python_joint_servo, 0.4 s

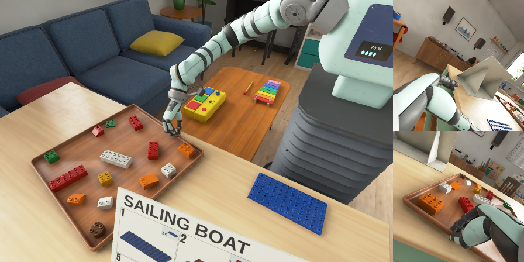R joints -22 51 16 105 80 -52 21, 340 -480 19, 7 27 -96, 98 -20 1, 0, tips 13 32 104, 18 44 106, 4 46 105. L joints -6 77 -32 108 15 37 104, 362 278 111, 10 -98 -16, -99 -11 5, 81, tips 13 10 103, 18 -89 104, 3 -89 105. Torso joints 245. Base. Camera 754 -138 549, -61 -38 -70, -53 85 0
right.servo_j([-0.387, 0.882, 0.277, 1.838, 1.389, -0.903, 0.361])
right.gripper.move(0.000)
right.move_thumb(0.013, 0.032, 0.104)
right.move_index(0.018, 0.044, 0.106)
right.move_middle(0.004, 0.046, 0.105)
left.servo_j([-0.103, 1.336, -0.567, 1.889, 0.264, 0.637, 1.814])
left.gripper.move(0.081)
left.move_thumb(0.013, 0.010, 0.103)
left.move_index(0.018, -0.089, 0.104)
left.move_middle(0.003, -0.089, 0.105)
torso.move(0.245)
base.move(0.000, 0.000, 0.000)

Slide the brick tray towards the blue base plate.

right.servo_j([-0.558, 0.814, 0.313, 2.000, 1.325, -0.867, 0.376])
right.move_thumb(0.016, 0.059, 0.090)
right.move_index(0.016, 0.024, 0.095)
right.move_middle(0.004, 0.038, 0.101)
